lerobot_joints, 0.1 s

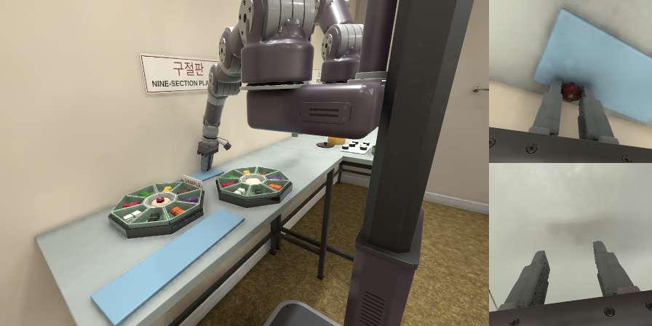R joints 41 40 21 114 -2 5 -46, 302 -401 154, 0 -1 -100, -12 99 -1, 55. L joints -29 99 0 32 -14 40 51, 584 -60 26, 23 5 -97, -21 98 0, 24. Torso joints 903. Base. Camera -167 553 372, 61 -72 -33, -77 -63 -4
{"right_j1.pos": 41.2, "right_j2.pos": 39.7, "right_j3.pos": 21.3, "right_j4.pos": 113.7, "right_j5.pos": -1.8, "right_j6.pos": 4.8, "right_j7.pos": -46.2, "right_grip.pos": 58, "left_j1.pos": -28.9, "left_j2.pos": 98.7, "left_j3.pos": 0.0, "left_j4.pos": 31.7, "left_j5.pos": -14.2, "left_j6.pos": 39.9, "left_j7.pos": 50.9, "left_grip.pos": 25, "t1.pos": 903.0, "forward.pos": 0.0, "left.pos": 0.0, "turn_left.pos": 0.0}

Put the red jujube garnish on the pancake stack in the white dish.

{"right_j1.pos": 41.2, "right_j2.pos": 39.6, "right_j3.pos": 21.3, "right_j4.pos": 113.7, "right_j5.pos": -1.8, "right_j6.pos": 4.8, "right_j7.pos": -46.1, "right_grip.pos": 58, "left_j1.pos": -28.8, "left_j2.pos": 98.2, "left_j3.pos": 0.3, "left_j4.pos": 32.2, "left_j5.pos": -14.3, "left_j6.pos": 39.7, "left_j7.pos": 50.9, "left_grip.pos": 24, "t1.pos": 903.0, "forward.pos": 0.0, "left.pos": 0.2, "turn_left.pos": 0.0}
